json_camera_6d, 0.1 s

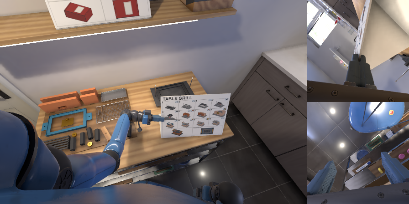R 242 428 615, 0 59 81, -97 -19 14, 94. L 55 107 857, 99 12 11, -5 -40 91, 3. Base. Camera 1749, 0 -59 -81
{"right": {"position": [0.242, 0.428, 0.615], "rotation": [-0.234, 0.785, -0.573, -0.972, -0.191, 0.136], "gripper": 0.094}, "left": {"position": [0.055, 0.107, 0.857], "rotation": [-0.149, 0.908, 0.391, -0.051, -0.403, 0.914], "gripper": 0.003}, "base": [0.000, 0.000, 0.000]}

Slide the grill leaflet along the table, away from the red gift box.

{"right": {"position": [0.242, 0.428, 0.615], "rotation": [-0.234, 0.785, -0.573, -0.972, -0.191, 0.136], "gripper": 0.094}, "left": {"position": [0.082, 0.104, 0.858], "rotation": [-0.146, 0.909, 0.391, -0.046, -0.401, 0.915], "gripper": 0.000}, "base": [0.000, 0.000, 0.000]}
